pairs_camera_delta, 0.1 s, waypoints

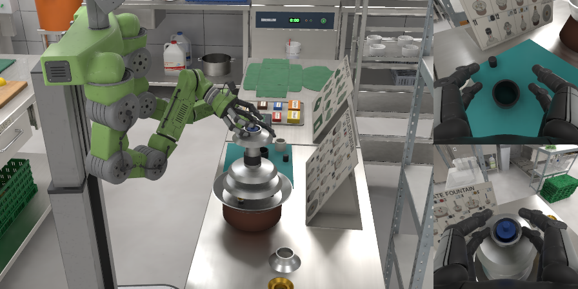R 117 -64 1737, 80 58 -16, -47 44 -76, 41, tips 18 -29 146, 18 29 146, -18 33 147, -18 -33 147. L 192 -11 2219, 63 72 -30, -70 36 -61, 86, tips 19 51 147, 18 -51 147, -18 -50 146, -18 50 147. Base. Camera 1149, -3 -87 -48

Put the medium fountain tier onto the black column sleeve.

R: position x=+0 y=+4 z=+2 grip=+1 thumb thumb_x=+0 thumb_y=+0 thumb_z=+0 index index_x=+0 index_y=+1 index_z=+0 middle middle_x=+0 middle_y=-40 middle_z=-15 ring ring_x=+0 ring_y=+40 ring_z=-15 | L: position x=+0 y=+1 z=+1 grip=+1 thumb thumb_x=+0 thumb_y=+0 thumb_z=+0 index index_x=+0 index_y=+0 index_z=+0 middle middle_x=+0 middle_y=+0 middle_z=+0 ring ring_x=+0 ring_y=+1 ring_z=+0 | base forward=+0 left=+0 turn_left=+0.0
